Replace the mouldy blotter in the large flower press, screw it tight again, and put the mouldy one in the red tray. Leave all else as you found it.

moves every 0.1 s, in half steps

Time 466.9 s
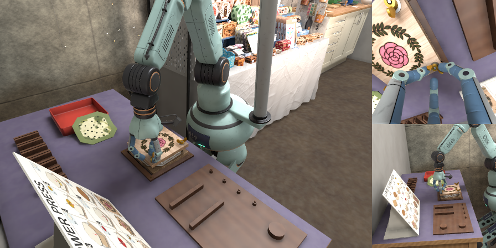C533 R473623390499600500473500404025t500480646i522506647m484509646e503507453

R503500492500434500500t500493500i499505499
R503500494500434500500t500495500i499506499
R503500496500454500500t500499500i499504500
R500500498500480500500
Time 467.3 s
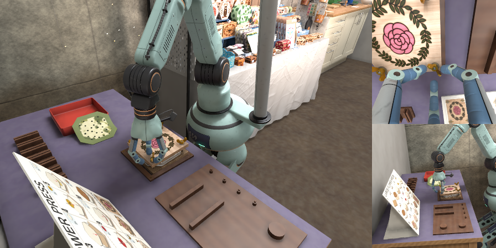C533 R473623389500600499512500401033t500475646i521512646m479512647e503508453

Rt500501500
hold
hold
R500492500502502500500
R500482500502506500500t500502500i498499500m502499500
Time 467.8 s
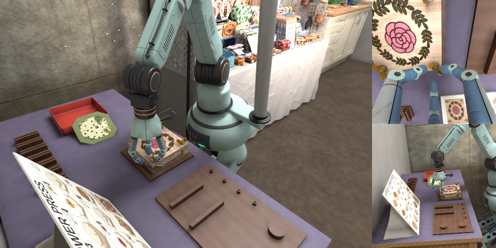C533 R473622389500600500512500401033t500475646i521512647m479512647e503508453

R500476500500508500500t500504500i496498500m504497500
R502476500500508500500t500504500i495498500
R501484508500508500500t500504500i495498500m504497500
R501494520500508500500t500504499i494497498m505497498
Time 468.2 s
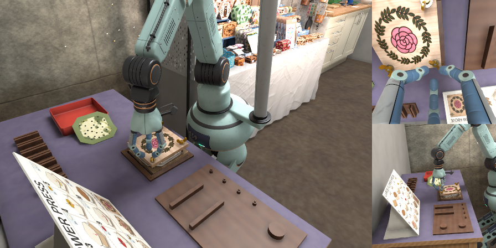C533 R473618390500600500505500400023t500480646i516510647m483509647e504506455

R502500543500508500500t500501500i499499500m501500500
R504500561500508500500t500506498i492495496m508496496
R507500580500508500500t500500501i501500501m499501501
R508500592500508500500t500505498i494496497m506496497
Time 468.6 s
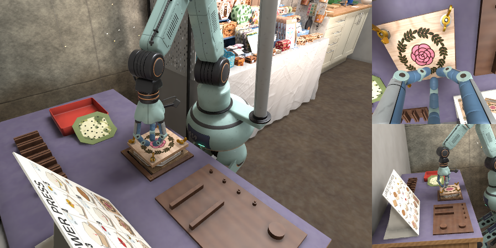C533 R474618404499600500499500400015t500483646i512507645m487508645e508502464

R508500594500508500500t500498501i504502502m497502502
R507500596502508500500
R508500590502508500500
R507500580502508500500
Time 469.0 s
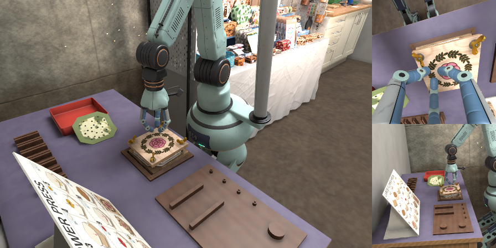C533 R476618422499600499494499400018t500483646i515508646m485509646e515498477

R504500559502508500500
R502502543502508498500t500496502
R501502522
hold
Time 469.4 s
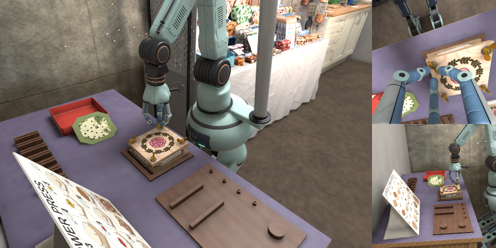C533 R476618432500600500489500401019t500482647i515509647m485509646e520497482

R500500500
hold
hold
R502510500
R504522503
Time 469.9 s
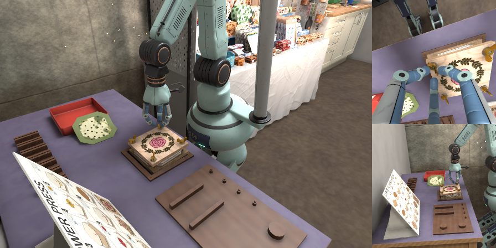C533 R477619432500600500489500401019t500482647i515509647m485509646e519497481

R504524503
R502518502500498500500
R502510500
hold
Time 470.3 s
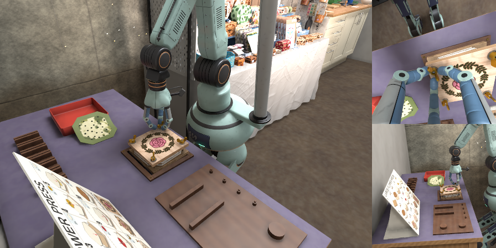C533 R477622433500600500490500401019t500482646i515509646m485509646e517498480

hold
R500506502500536500500
R499506504500566500500
R499506504498558500500
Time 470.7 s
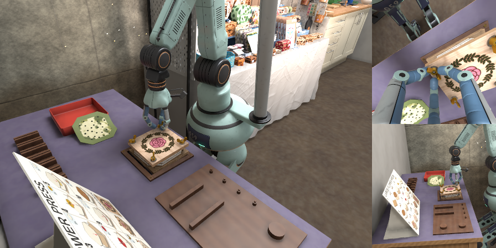C533 R477622433500600501462501407018t500483646i516508646m485509646e517498479

R499506504498538502500
R502506502500528502500i500502500
R502506502500526500500t500497502
R502506502500526500500t500496502
